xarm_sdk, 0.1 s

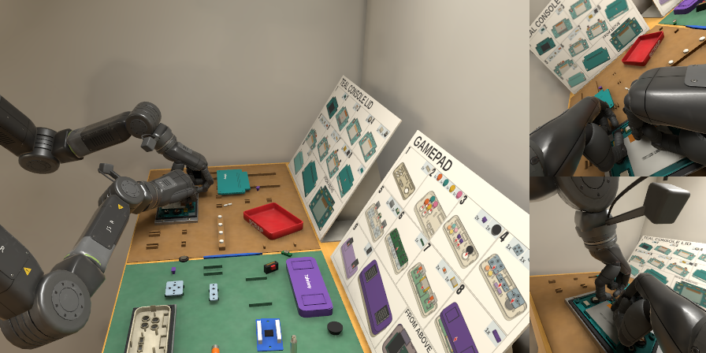R 466 160 22, 33 56 -76, 84 19 51, 0, tips 21 44 80, 17 48 125, 6 43 74, -10 40 66, -22 38 60. L 502 191 10, 0 0 -100, -97 25 0, 4, tips 17 -33 106, 18 -61 108, 6 -44 74, -10 -40 66, -22 -39 59. Base. Camera 279 -889 538, 33 85 -41, 93 -36 -1
right.set_servo_cartesian([465.6, 160.1, 22.0, 146.1, -24.1, 117.9])
right.set_gripper_position(0)
right.move_thumb(21.3, 43.9, 80.3)
right.move_index(17.1, 48.3, 124.6)
right.move_middle(6.4, 43.3, 74.2)
right.move_ring(-9.9, 40.2, 66.1)
right.move_little(-22.1, 38.4, 59.7)
left.set_servo_cartesian([501.7, 191.4, 10.0, 179.8, 0.1, -104.7])
left.set_gripper_position(35)
left.move_thumb(17.5, -33.4, 106.0)
left.move_index(18.1, -61.1, 108.0)
left.move_middle(6.3, -43.6, 74.0)
left.move_ring(-10.4, -40.0, 65.8)
left.move_little(-21.6, -39.5, 59.4)
base.move(0.0, 0.0, 0.0)

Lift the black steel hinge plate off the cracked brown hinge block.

right.set_servo_cartesian([465.1, 158.7, 14.5, 147.0, -23.8, 117.4])
right.move_thumb(22.2, 44.5, 80.2)
right.move_index(17.8, 42.8, 123.2)
right.move_middle(6.6, 43.4, 74.3)
right.move_ring(-9.9, 40.2, 66.4)
right.move_little(-22.2, 38.3, 59.6)
left.set_servo_cartesian([501.7, 191.8, 9.8, 179.8, 0.1, -104.6])
left.set_gripper_position(34)
left.move_thumb(17.5, -33.2, 106.1)
left.move_index(17.8, -61.0, 107.7)
left.move_middle(6.3, -43.6, 73.9)
left.move_ring(-10.4, -40.0, 65.9)
left.move_little(-20.9, -39.2, 59.9)
